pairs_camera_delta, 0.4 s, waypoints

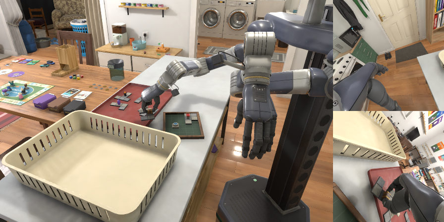R -78 -3 1142, -6 71 70, -97 12 -21, 8, tips 15 31 124, 15 64 125, 7 45 63, -10 43 56, -22 42 51. L 193 69 621, -11 84 53, 2 -53 85, 96, tips 15 12 123, 21 -106 124, 4 -106 125, -13 -107 122, -28 -104 102. Base. Camera 659, -1 -86 -51

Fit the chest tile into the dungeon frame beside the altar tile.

R: position x=+54 y=-17 z=+27 rotation rx=-0.6 ry=-29.5 rz=-17.4 grip=-8 thumb thumb_x=+1 thumb_y=+13 thumb_z=-4 index index_x=+2 index_y=-13 index_z=-4 middle middle_x=+0 middle_y=+0 middle_z=+0 ring ring_x=+0 ring_y=-1 ring_z=+0 little little_x=+0 little_y=+0 little_z=+0 | L: position x=+0 y=+0 z=+0 rotation rx=-0.1 ry=+0.0 rz=+0.0 | base forward=+0 left=+0 turn_left=+0.0
